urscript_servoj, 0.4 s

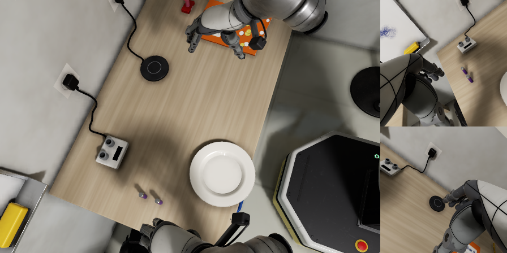R joints 96 51 -63 122 73 -96 89, 598 -53 975, 0 0 -100, 100 0 0, 104, tips 9 -10 133, 25 112 135, 7 113 135, -11 113 131. L joints 35 73 -2 134 71 -100 52, 537 373 920, 0 0 -100, -100 0 0, 104, tips 9 10 133, 25 -112 135, 7 -113 135, -11 -113 131. Torso joints 489. Camera 456 330 1567, 21 -29 -93, -93 -34 -11
servoj([1.6697, 0.8879, -1.1027, 2.1270, 1.2688, -1.6760, 1.5610]) # right
rq_move(0) # right
set_thumb([0.009, -0.010, 0.133]) # right
set_index([0.025, 0.112, 0.135]) # right
set_middle([0.007, 0.113, 0.135]) # right
set_ring([-0.011, 0.113, 0.131]) # right
servoj([0.6140, 1.2661, -0.0430, 2.3367, 1.2352, -1.7527, 0.9052]) # left
rq_move(0) # left
set_thumb([0.009, 0.010, 0.133]) # left
set_index([0.025, -0.112, 0.135]) # left
set_middle([0.007, -0.113, 0.135]) # left
set_ring([-0.011, -0.113, 0.131]) # left
set_torso([0.489])

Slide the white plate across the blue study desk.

servoj([1.6695, 0.8574, -1.0928, 2.1215, 1.3010, -1.6693, 1.5582]) # right
servoj([0.6115, 1.2664, -0.0410, 2.3346, 1.2362, -1.7514, 0.9031]) # left
